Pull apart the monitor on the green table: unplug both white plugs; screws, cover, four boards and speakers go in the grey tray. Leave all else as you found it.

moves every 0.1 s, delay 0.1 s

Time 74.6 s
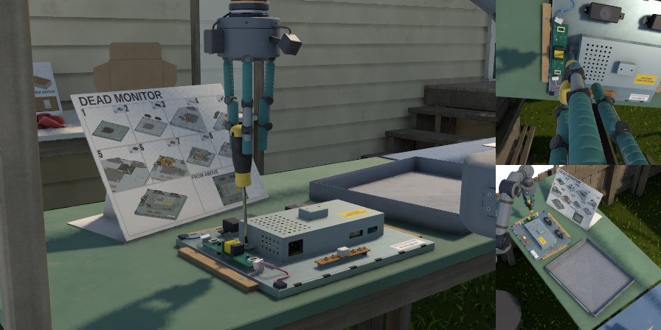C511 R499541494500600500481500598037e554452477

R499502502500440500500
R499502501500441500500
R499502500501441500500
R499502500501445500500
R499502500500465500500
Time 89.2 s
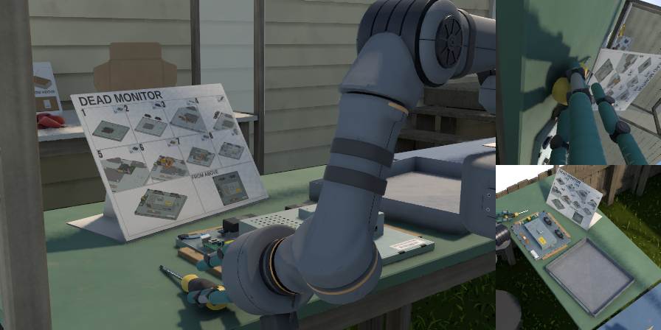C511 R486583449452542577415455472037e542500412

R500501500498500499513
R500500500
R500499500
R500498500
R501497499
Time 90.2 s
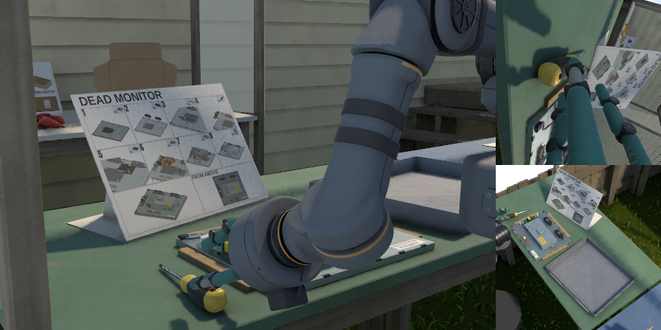C511 R489573446454548575415451479050e546486414

R504488537472522512470
R505491542469525514500
R505491540470526514500
R505492536473529513500
R505494532475532511500
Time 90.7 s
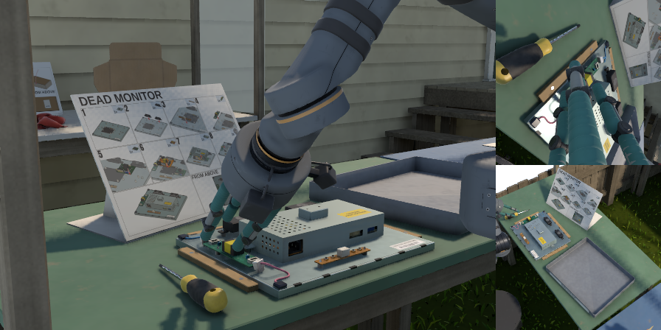C511 R492566465470575559435439544033e552468441

R504495528477534510500
R505496525480536508488
R506497523482537507500
R506498520483538506500
R506499519483538505500
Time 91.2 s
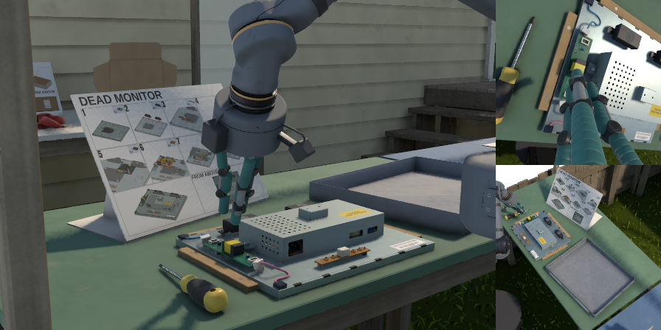C511 R494564480490591539493460591011e551465458

R506499518484538504500
R506499518484538504500
R505499518484537505500
R504503516486534505500
R504507514488530504500
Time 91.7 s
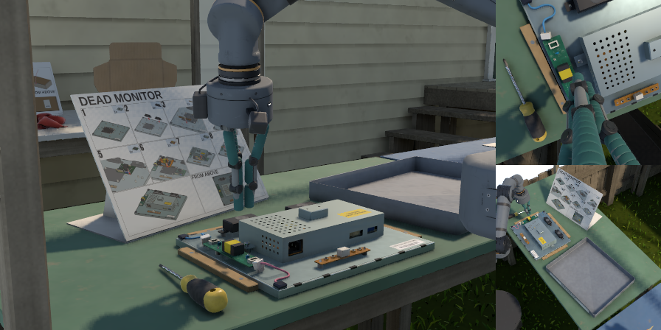C511 R497564490501599512561490579007e550467474

R503514510491520502500
R501517506495511501500
R500512502498505501500
hold
hold
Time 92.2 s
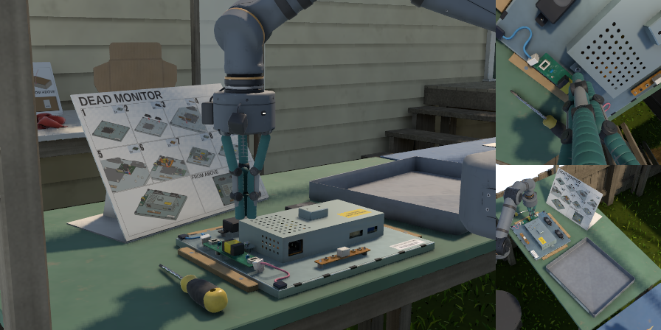C511 R498570493500600500580500559007e550471480

hold
R500505500
R500510500
R500516500
R500519500
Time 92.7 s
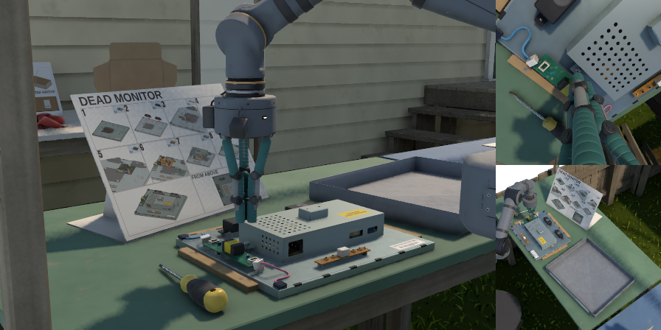C511 R498573493500600500580500560007e549473480

R501516500
R500510500
R500506500e502507500
R500503500501499500505
hold
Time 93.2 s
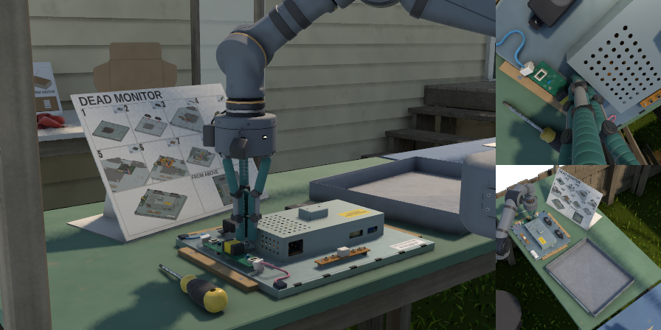C511 R498579493500600500580500560007e548477480

R500500500500500500500
hold
hold
hold
R500502500
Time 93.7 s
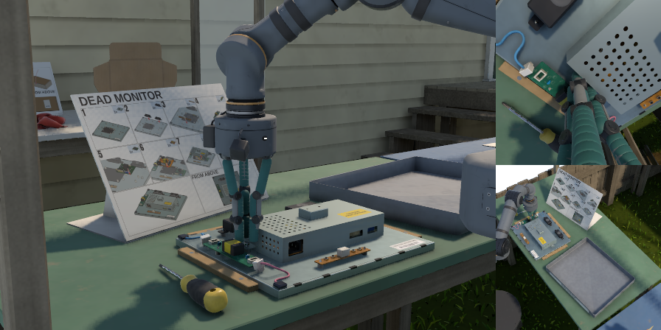C511 R498579493500600500580500560012e548477480

R500504500
R500505500
R499505500
R499503500499500501500
hold
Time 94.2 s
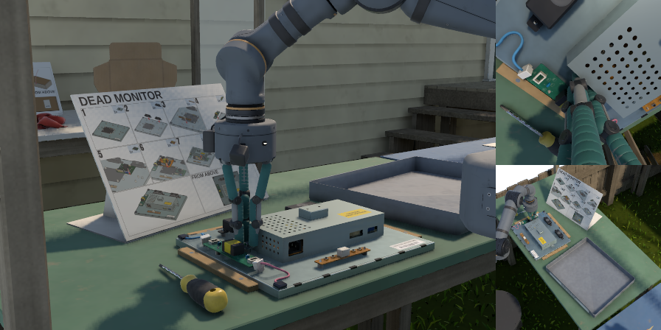C511 R498581493500600500580500560012e548478480

R501499500500500500500
hold
R500500499500500500488
hold
hold
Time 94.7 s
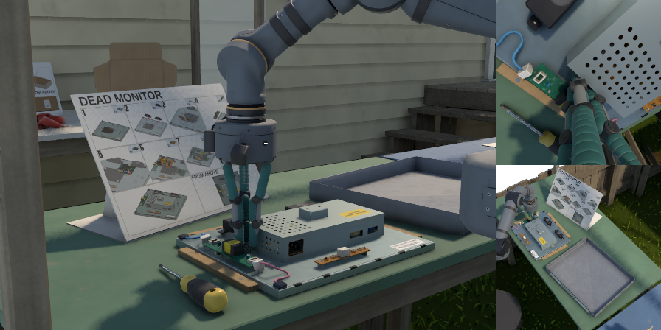C511 R498581493500600500580500560009e548478480

hold
hold
hold
hold
hold
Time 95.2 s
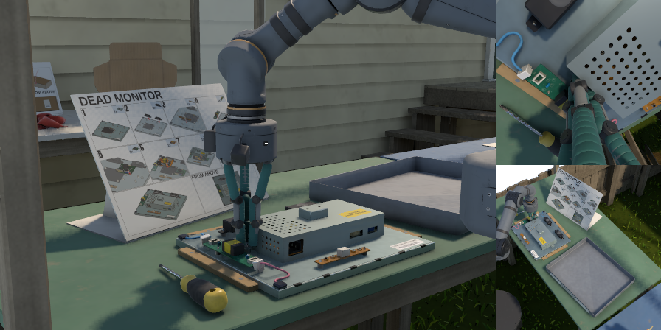C511 R498581493500600500580500560008e548478480

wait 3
R500499500
R500497500
R500496500
R500496500
hold
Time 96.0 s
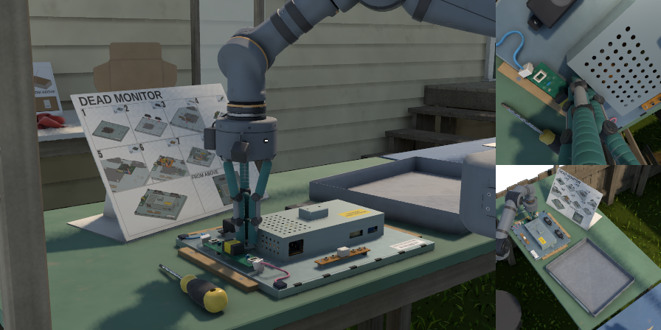C511 R498580493500600500580501560008e548477480

R500500500
hold
hold
R500485500
R501469501
R508460504
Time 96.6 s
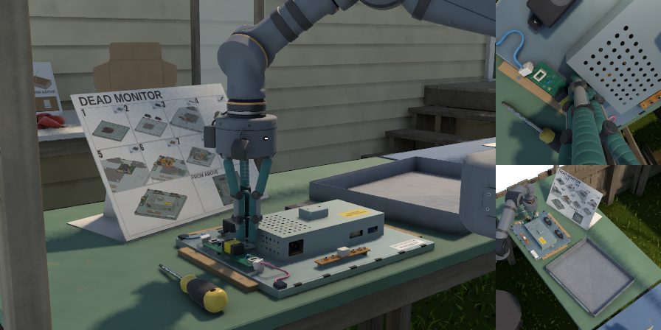C511 R498575493499600500580501560008e550473480

R518461508501499500500
R534476516503497500500
R548493522503496500500
R554501526503496500500
R555502526504496500500
